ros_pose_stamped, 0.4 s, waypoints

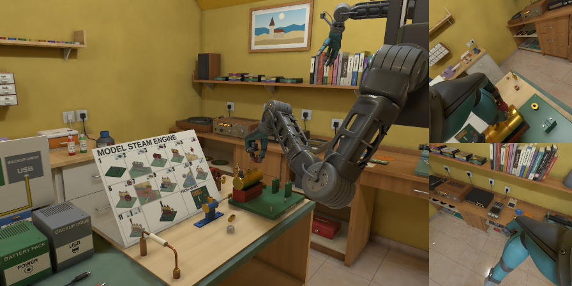R 492 -417 559, 36 33 -87, 4 -94 -34, 96, tips 15 -12 123, 21 106 124, 4 106 125, -13 107 122. L 486 155 170, 1 0 -100, -98 19 0, 9, tips 15 -30 124, 16 -63 125, 6 -45 63, -11 -43 56. Base. Camera -122 1103 503, 64 -73 -24, -75 -66 1
right_pose: {position: {x: 0.4921, y: -0.4168, z: 0.5592}, orientation: {x: -0.967, y: 0.013, z: -0.183, w: 0.174}}
right_gripper: {position: 0.0960}
right_thumb: {thumb_x: 0.0150, thumb_y: -0.0119, thumb_z: 0.1231}
right_index: {index_x: 0.0211, index_y: 0.1056, index_z: 0.1242}
right_middle: {middle_x: 0.0039, middle_y: 0.1062, middle_z: 0.1253}
right_ring: {ring_x: -0.0125, ring_y: 0.1067, ring_z: 0.1216}
left_pose: {position: {x: 0.4856, y: 0.1548, z: 0.1703}, orientation: {x: -0.635, y: 0.773, z: 0.000, w: 0.003}}
left_gripper: {position: 0.0089}
left_thumb: {thumb_x: 0.0149, thumb_y: -0.0300, thumb_z: 0.1242}
left_index: {index_x: 0.0159, index_y: -0.0632, index_z: 0.1252}
left_middle: {middle_x: 0.0064, middle_y: -0.0448, middle_z: 0.0630}
left_ring: {ring_x: -0.0107, ring_y: -0.0430, ring_z: 0.0556}
base: {forward: 0.0000, left: 0.0000, turn_left: 0.000}

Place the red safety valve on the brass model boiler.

right_pose: {position: {x: 0.4923, y: -0.4167, z: 0.5593}, orientation: {x: -0.967, y: 0.013, z: -0.183, w: 0.175}}
left_pose: {position: {x: 0.4856, y: 0.1552, z: 0.1643}, orientation: {x: -0.633, y: 0.774, z: 0.000, w: 0.004}}
left_gripper: {position: 0.0000}
left_thumb: {thumb_x: 0.0174, thumb_y: -0.0476, thumb_z: 0.1192}
left_index: {index_x: 0.0180, index_y: -0.0474, index_z: 0.1198}
left_middle: {middle_x: 0.0064, middle_y: -0.0449, middle_z: 0.0630}
left_ring: {ring_x: -0.0103, ring_y: -0.0427, ring_z: 0.0558}
base: {forward: -0.0001, left: 0.0000, turn_left: 0.000}
